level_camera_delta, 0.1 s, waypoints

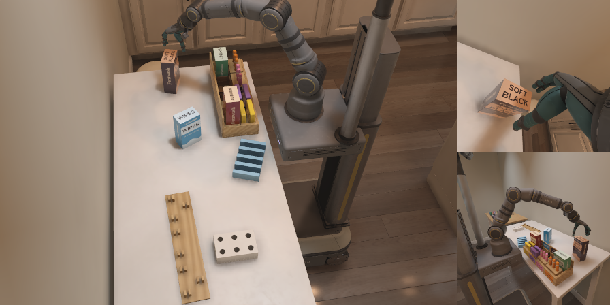R -207 1166 1542, 1 100 1, -88 0 48, 74, tips 13 -4 105, 18 83 105, 4 82 106. Base. Camera 1373, 0 76 65, 100 -1 0

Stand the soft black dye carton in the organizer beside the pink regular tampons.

R490500498500483500500t500500500i500500500m500500500 B500499500
